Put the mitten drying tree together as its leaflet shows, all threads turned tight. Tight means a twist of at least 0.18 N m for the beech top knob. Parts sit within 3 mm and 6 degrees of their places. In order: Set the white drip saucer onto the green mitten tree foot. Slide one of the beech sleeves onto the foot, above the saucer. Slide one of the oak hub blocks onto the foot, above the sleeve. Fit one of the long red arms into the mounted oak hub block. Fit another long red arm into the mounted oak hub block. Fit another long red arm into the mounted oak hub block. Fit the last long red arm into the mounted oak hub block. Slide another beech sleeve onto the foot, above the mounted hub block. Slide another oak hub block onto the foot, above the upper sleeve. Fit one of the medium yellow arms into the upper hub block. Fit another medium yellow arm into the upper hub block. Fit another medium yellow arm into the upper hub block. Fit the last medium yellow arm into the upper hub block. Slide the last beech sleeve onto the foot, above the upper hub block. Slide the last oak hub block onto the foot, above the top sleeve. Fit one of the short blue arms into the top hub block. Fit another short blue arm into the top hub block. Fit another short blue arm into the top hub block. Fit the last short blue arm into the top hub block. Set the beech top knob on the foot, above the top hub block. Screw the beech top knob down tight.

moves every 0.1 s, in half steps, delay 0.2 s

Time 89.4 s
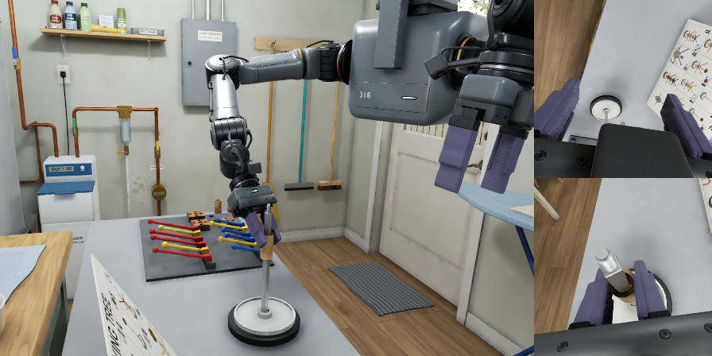C514 R507597450541568440417500444026e471507555 L567534371484599499416486448094e644456403

R500582500e521550478
R500574500
R500556500
R500538500
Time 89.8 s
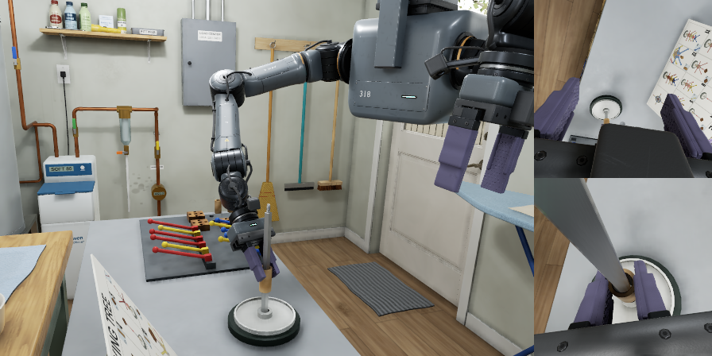C514 R507615449541568439417500444026e476517549 L567534371484599499416486447094e644456403

R498526501
R501520502501500502517
R500510500
R500504500
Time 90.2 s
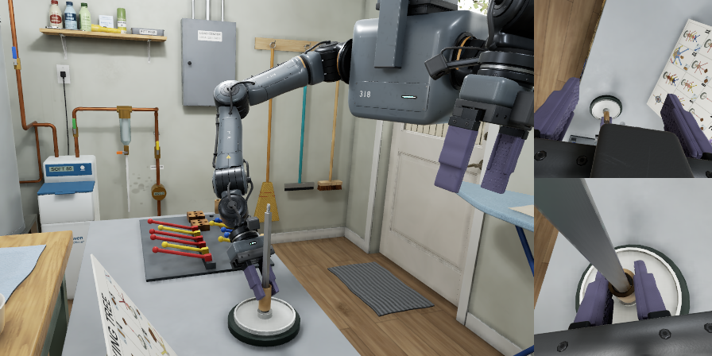C514 R507622450540569439417500444026e478521548 L567534371484599499416486448094e644456403

hold
hold
hold
hold
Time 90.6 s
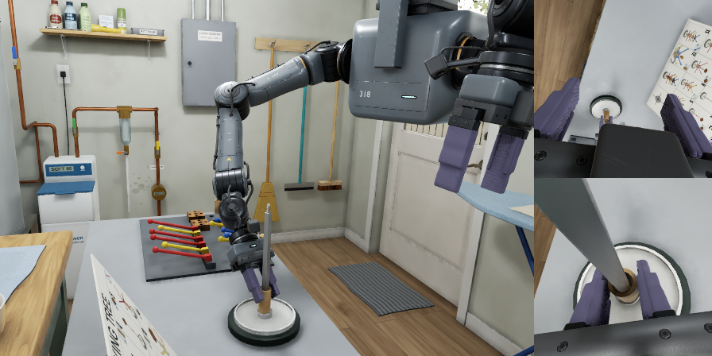C514 R507622450540569440417500444043e478522548 L567534371484599499416486448094e644456403

hold
R492486512
R484468524
R474452535
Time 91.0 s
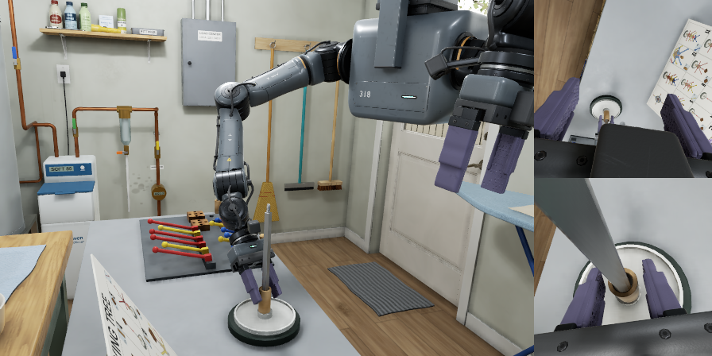C514 R507621450540569440417499444043e477521549 L567534371484599499416486447094e644456403

R472442542
R466434552499510498500
R462436560499524498531
R460460574502542499500
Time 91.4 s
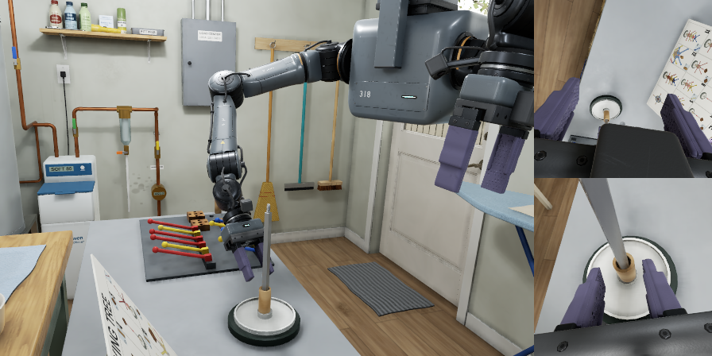C514 R500609460538569438415499447043e471511561 L567534371484599499416486448094e644456403

R455488582500558500500
R453504588499566498500
R452508590499568498500e517508600
R450508591500568500500e521510585
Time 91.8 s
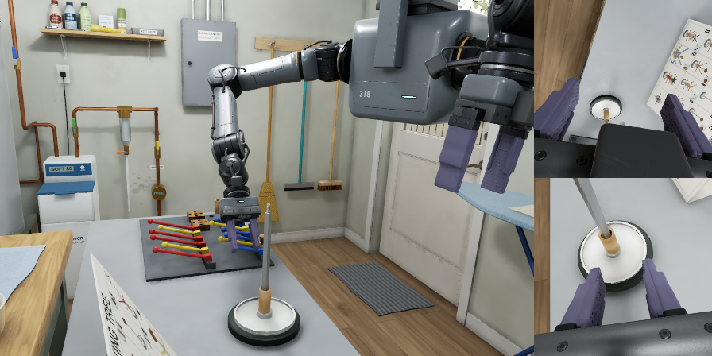C514 R491604477511569428401500485051e470509586 L567534371484599500416486448094e644456403

R451508595500568500500e523510575
R453508594500568500500
R452508597499568503500
R453508598499568503500
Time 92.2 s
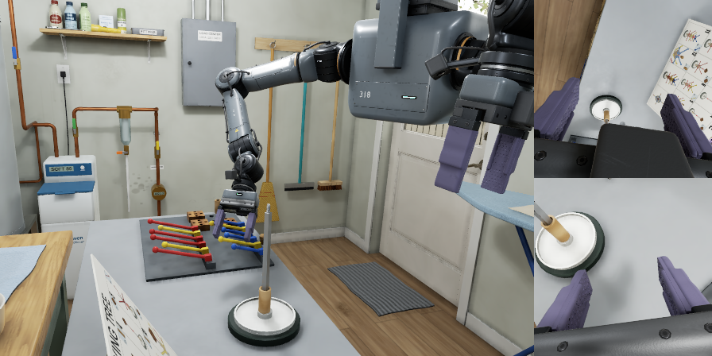C514 R480605498474569432407500536074e475511603 L567534371484599500416486448094e644456403

R454508600500568500500
R455508598500568500500e512510517
R456508600500568500500
R456508600501568502500
